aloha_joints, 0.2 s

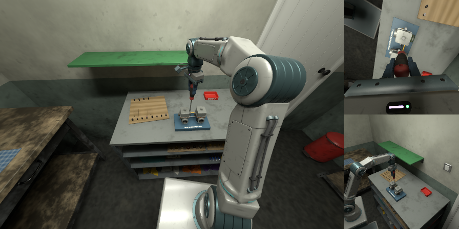R joints 4 22 26 81 -13 78 79, 571 121 294, 3 -5 -100, 83 55 0, 31. Torso joints 510. Camera 4 161 672, 69 9 -72, 13 -99 0
[0.064, 0.392, 0.449, 1.411, -0.228, 1.370, 1.387, 0.28, 0.510]

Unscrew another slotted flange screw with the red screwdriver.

[0.015, 0.415, 0.388, 1.366, -0.210, 1.411, 1.866, 0.21, 0.510]
